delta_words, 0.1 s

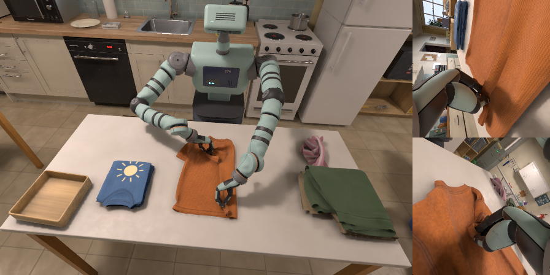R 21 767 692, 17 98 -12, 98 -16 11, 0, tips 13 38 102, 18 47 105, 4 46 104. L 88 769 419, 0 83 -55, 100 0 0, 0, tips 15 -39 101, 18 -49 105, 3 -41 102. Base. Camera 1610, 2 70 72, 100 -2 0

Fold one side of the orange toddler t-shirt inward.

R left 5 down 2 tipaway 0t501508497i499491496m500497498 L left 2 down 1 tipaway 0t502477486i499524488m500505497 B500500500
